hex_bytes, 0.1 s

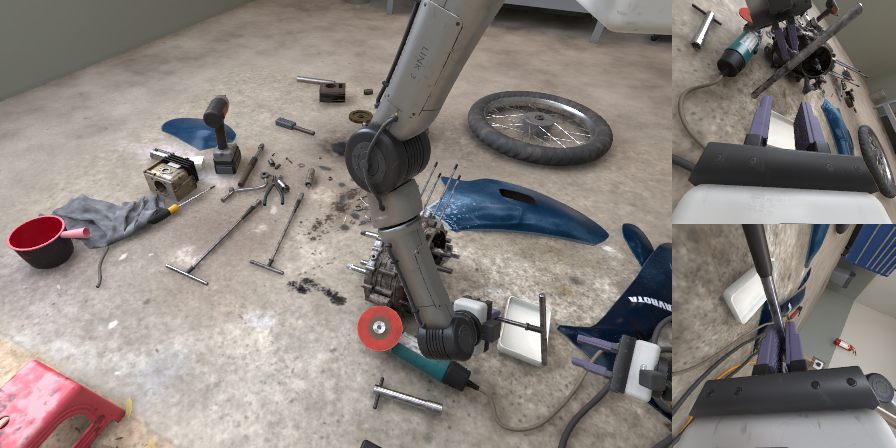R 308 674 458, 70 45 56, 4 -80 59, 8. L 450 657 371, -79 25 56, 37 -53 76, 30. Base. Camera 839, 0 68 74, 100 0 0

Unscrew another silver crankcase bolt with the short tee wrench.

8077D483D7FD855848FFF7FF7F980D7F980994BAE5800800800
